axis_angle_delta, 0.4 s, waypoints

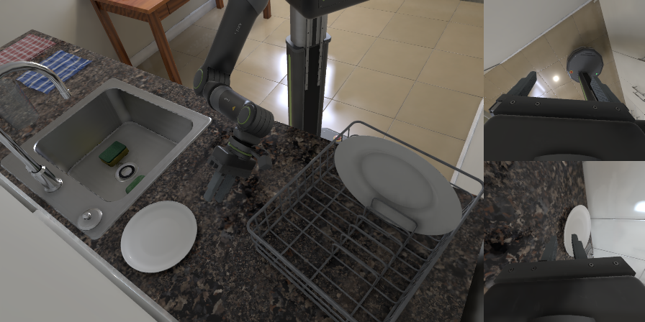R 488 -569 76, 30 -71 -63, 16 -61 77, 28. L 310 319 288, 0 0 -100, 0 -100 0, 110. Camera 935 -571 719, -62 12 -77, 35 93 -13

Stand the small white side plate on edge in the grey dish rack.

right position: -1.8 -4.3 -3.8; rotation: -0.96 0.10 -0.26 10.5
left position: 0.0 0.0 0.0; rotation: -0.21 -0.97 0.08 0.1
